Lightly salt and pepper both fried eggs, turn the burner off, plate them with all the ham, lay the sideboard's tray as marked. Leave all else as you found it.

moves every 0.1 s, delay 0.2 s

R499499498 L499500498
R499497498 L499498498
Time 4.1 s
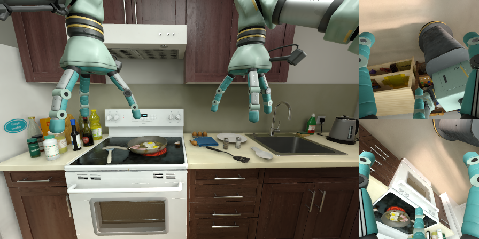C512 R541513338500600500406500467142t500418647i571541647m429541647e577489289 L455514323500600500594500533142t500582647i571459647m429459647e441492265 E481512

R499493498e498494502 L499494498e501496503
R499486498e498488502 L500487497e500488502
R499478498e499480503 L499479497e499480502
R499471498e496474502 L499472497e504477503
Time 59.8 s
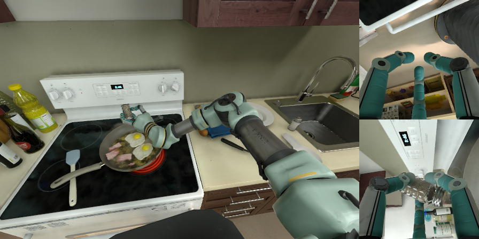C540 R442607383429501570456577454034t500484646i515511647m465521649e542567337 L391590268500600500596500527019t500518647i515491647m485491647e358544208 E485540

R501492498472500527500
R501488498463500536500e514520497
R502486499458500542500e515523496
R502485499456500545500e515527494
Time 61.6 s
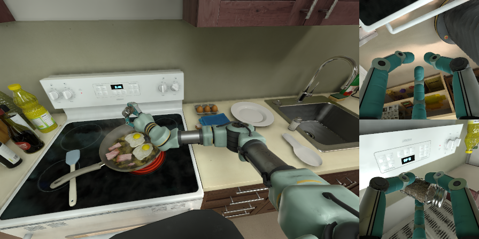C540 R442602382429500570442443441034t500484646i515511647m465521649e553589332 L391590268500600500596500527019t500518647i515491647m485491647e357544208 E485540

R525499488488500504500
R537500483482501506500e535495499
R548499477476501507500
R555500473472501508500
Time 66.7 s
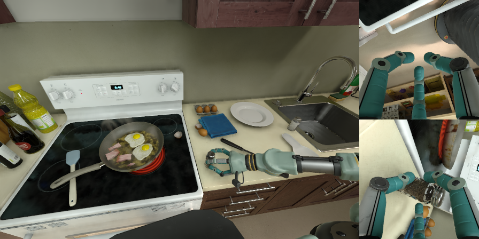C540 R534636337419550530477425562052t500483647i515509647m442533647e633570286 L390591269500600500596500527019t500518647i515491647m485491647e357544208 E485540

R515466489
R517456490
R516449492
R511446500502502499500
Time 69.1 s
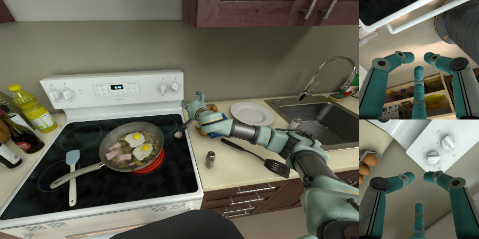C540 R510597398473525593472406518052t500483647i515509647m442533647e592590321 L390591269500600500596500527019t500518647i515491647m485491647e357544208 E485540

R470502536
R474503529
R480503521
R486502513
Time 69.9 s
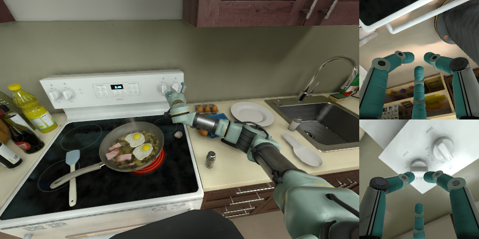C540 R492597421486515598467406509052t500483647i515509647m442533647e564591330 L391590268500600500596500527019t500518647i515491647m485491647e357544208 E485540

hold
hold
R502499499
hold
R503499499
hold
R502499499
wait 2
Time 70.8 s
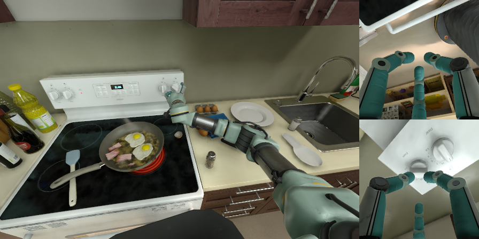C540 R492597421486515598467406509052t500483647i515509647m442533647e563591330 L391591268500600500596500527019t500518647i515491647m485491647e357544208 E485540

R501499502
R501500506
R500500512
R500501518
R499501522
R500500523
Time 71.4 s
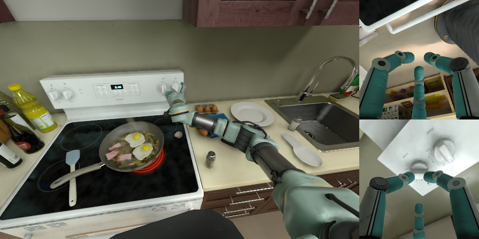C540 R492598423486515598467406509052t500483647i515509647m442533647e562591330 L391591268500600500596500527019t500518647i515491647m485491647e357544208 E485540

R502498518e487489506
R503497513
R504496507
R504496503
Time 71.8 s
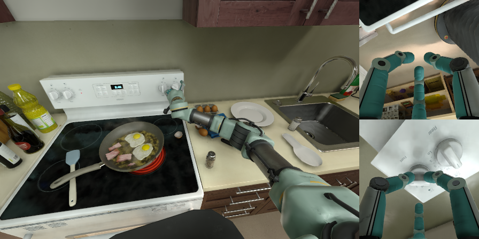C540 R492599430486515598467406509052t500483647i515509647m442533647e558588332 L391591268500600500596500527019t500518647i515491647m485491647e357544208 E485540

hold
hold
hold
Rm509495500
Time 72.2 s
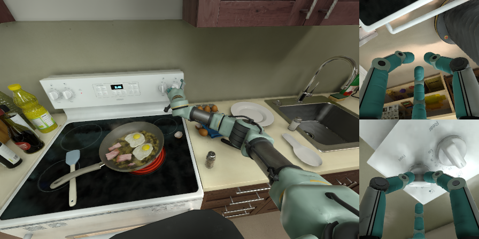C540 R492598433486515598467406509052t500483647i515509647m442533647e558587332 L391591268500600500596500527019t500518647i515491647m485491647e357544208 E485540

Rm519489501
Rm514492503
Rm511494503
Rm511494502
Rm513493501
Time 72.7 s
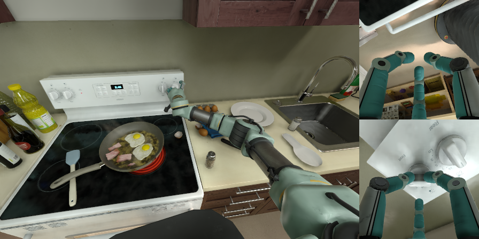C540 R492598433486515598467406509041t500483647i515509647m456525648e558587332 L391591268500600500596500527019t500518647i515491647m485491647e357544207 E485540

Rm514492500
Rm513492499
Rm513492498
Rm513492498
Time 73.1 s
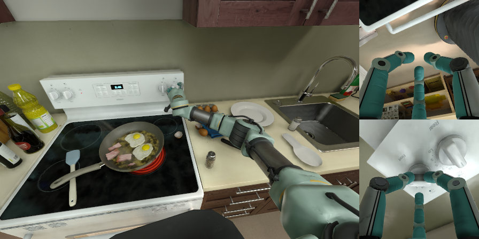C540 R492598433486515598467406509033t500483647i515509647m467519650e558587332 L391591268500600500596500527019t500518647i515491647m485491647e357544207 E485540

Rm513493497
Rm513493497
Rm512493496
R501499499m513492495
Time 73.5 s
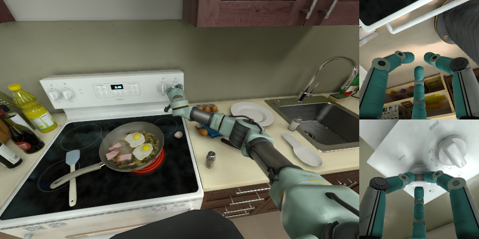C540 R492598433486515598467406509021t500483647i515509647m482510649e558587332 L391591268500600500596500527019t500518647i515491647m485491647e357544207 E485540

R501500499501499490500i499500499m513492494
R501500499504496472500t500501500i498501499
R502501499506493454500t500502499i497501498e501478507
R504501500507491444500t500504499i499501500
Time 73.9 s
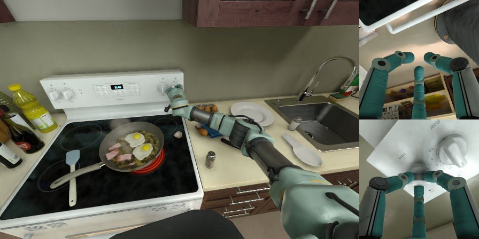C540 R492598433486515598463408508018t500482647i516508647m487507649e557586333 L391591268500600500596500527019t500518647i515491647m485491647e357544208 E485540

R504500500507491441500t500505498
R504500500508491441500e498470508
R504499500508491441500e497470507
R504499500508491441500e496469506
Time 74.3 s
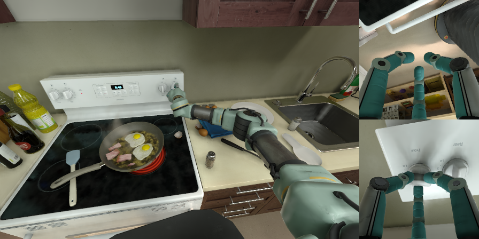C540 R493598433486515598416446496018t500482647i514509646m486506649e559579335 L391591269500600500596500527019t500518647i515491647m485491647e357545208 E485540

R504498500508492441500e493470505
R504498500508492441500e490470505
R504498500508492441500
R503497500508491440500
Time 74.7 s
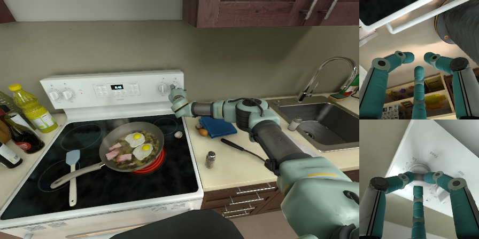C540 R494598433486514598402512484018t500482647i514509646m486506649e558569337 L391591269500600500596500527019t500518647i515491647m485491647e357545208 E485540

R503497500507492444500
R503497500506493452500e485476502
R503497500505495462500
R502498500504496470500e491491501
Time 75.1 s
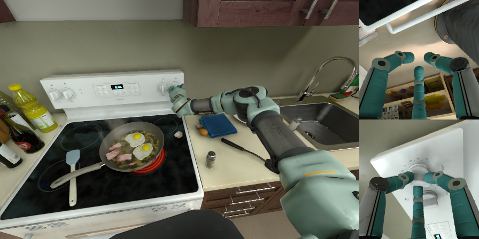C540 R494597433486514598433571480018t500482647i514509646m485506649e556559338 L391591269500600500596500527019t500518647i515491647m485491647e357544208 E485540

R502498500503497479500
hold
Rt500501500i501499500
hold
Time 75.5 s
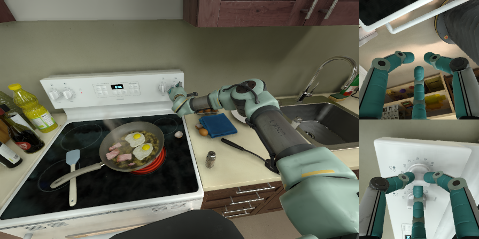C540 R494597433486515598462590481017t500483647i514509646m486506649e554554338 L391590269500600500596500527019t500518647i515491647m485491647e358544208 E485540

hold
Rt500490499i510506500m495503500
Rt500488498i509506500m492505499
Rt500490497i510506500
Rt500493500i511507501m492505499
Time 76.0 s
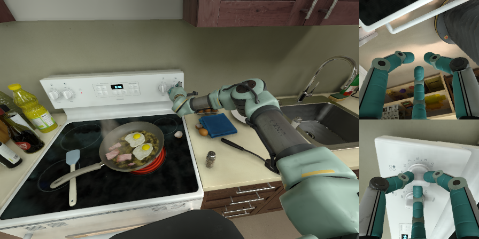C540 R494597433486515598464591481021t500481647i517509646m485506649e553554338 L391590269500600500596500527019t500518647i515491647m485491647e357544208 E485540

Rt500500501i509505500m491507499
Rt500502502m491507500
R501498498500500500500t500504501m492506500
Ri501501500
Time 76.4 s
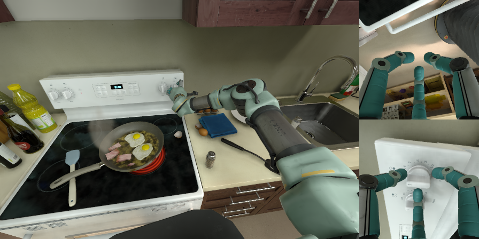C540 R494597433486515598463591481046t500469646i530517647m475512648e553554338 L391590268500600500596500527019t500518647i515491647m485491647e357544207 E485540

Rm497503499
hold
hold
hold
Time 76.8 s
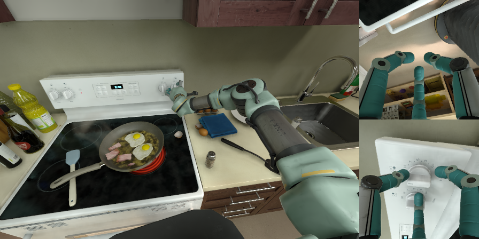C540 R494596433486515598463591481052t500473647i532519647m468518647e553554338 L391590268500600500596500527019t500518647i515491647m485491647e357544207 E485540

R502498494
R502497488
R504495477
R504493466
R498489458501496502500
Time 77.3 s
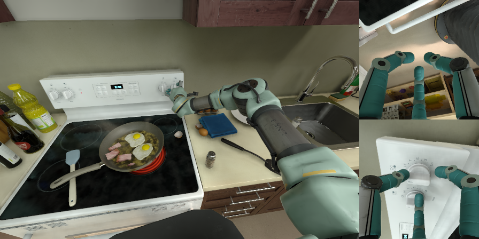C540 R495596431486515598463591481052t500473647i532519647m467519647e554554338 L391590268500600500596500527019t500518647i515491647m485491647e357544207 E485540

R489485455502490504500
R475479458504481508500
R462474461505473510500
R452471462506465510500
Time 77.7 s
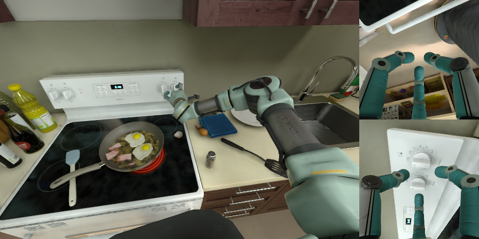C540 R493593418479513597462590480052t500473647i532519647m467519647e562552338 L391590268500600500596500527019t500518647i515491647m485491647e357544208 E485540

R449470460506461508500e515493497
R453474456506458503500e514492497
R461479454506458499500e517493496
R477491458501462494500
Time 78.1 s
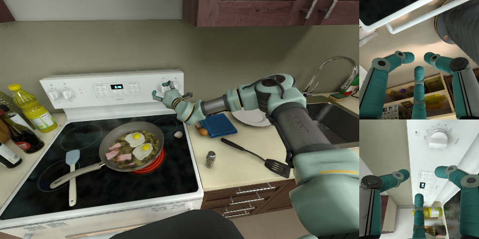C540 R476583405444503583462588471052t500473647i532519647m467519647e568550337 L391590268500600500596500527019t500518647i515491647m485491647e357544208 E485540

R494503466494467490500
R511514479486476488500
R523520490479484488500
R534525498475490487500
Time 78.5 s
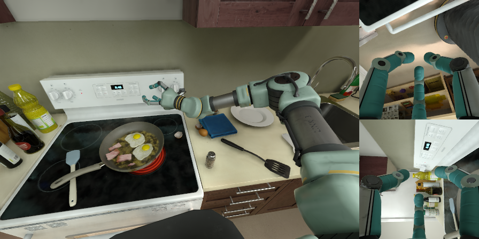C540 R467581392417505555479589461052t500473647i532519647m467519647e575547335 L391591268500600500596500527019t500518647i515491647m485491647e357545208 E485540

R547528503473494485500
R559531508474497482500
R568531512478500479500
R571530516484502477500
